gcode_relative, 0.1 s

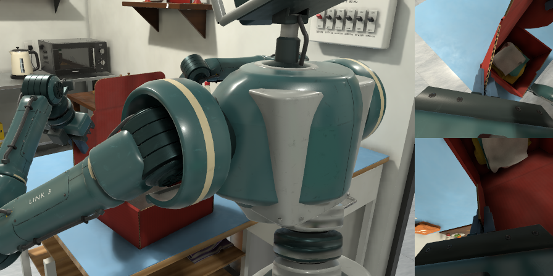R 497 -106 229, 50 -4 -86, 10 100 1, 3. L 488 173 229, 37 -46 -81, -82 -56 -5, 3. Base. Camera -368 501 570, 72 -61 -33, -64 -77 3

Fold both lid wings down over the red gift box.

T1 G91 G1 X-0.3 Y0.1 Z0.3 A0.0 B0.0 C0.0 S4.5
T2 G91 G1 X3.4 Y0.1 Z-0.3 A-0.1 B-0.1 C0.6 S8.6
